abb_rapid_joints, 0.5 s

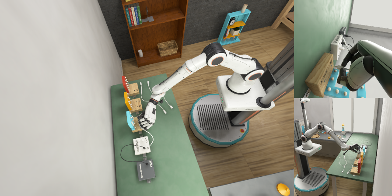R joints -8 50 85 -62 -57 -5, 825 293 859, 81 30 -50, -30 95 8, 0, tips 24 51 154, 26 79 157, 10 64 89, -15 61 79, -31 60 72. Torso joints 478. Base. Camera 640 627 1818, 12 -50 -86, -99 -2 -12
MoveAbsJ [-8.5,50.2,85.3,-61.6,-57.0,-5.3], vmax, fine, tool0;
g_MoveTo 0.0;
Set_thumb [23.9,51.2,154.5];
Set_index [25.9,79.1,157.2];
Set_middle [9.5,64.3,88.6];
Set_ring [-14.5,61.5,79.1];
Set_little [-31.5,59.5,71.6];
Set_torso [478.2];
Set_base [0.0,0.0,0.0];

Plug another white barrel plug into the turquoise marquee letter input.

MoveAbsJ [-8.7,51.7,84.6,-61.6,-56.1,-6.0], vmax, fine, tool0;
Set_thumb [25.1,62.2,149.4];
Set_index [28.0,68.2,151.0];
Set_middle [9.5,64.3,88.7];
Set_ring [-14.7,61.7,79.1];
Set_little [-31.5,60.0,71.0];
